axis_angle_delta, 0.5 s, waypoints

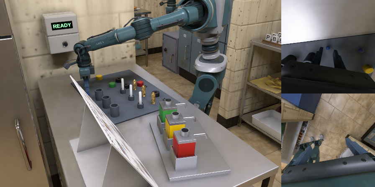R 332 -380 1088, 0 0 -100, 0 -100 0, 110. L 498 541 930, 0 -1 -100, 53 -85 1, 33. Base. Camera -198 1511 1475, 35 -82 -45, -93 -38 -2

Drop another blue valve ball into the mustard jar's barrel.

right position: 0.0 0.0 0.0
left position: 0.0 0.1 -2.7; rotation: 0.48 -0.57 -0.67 0.1
base: 0.0 0.0 0.0
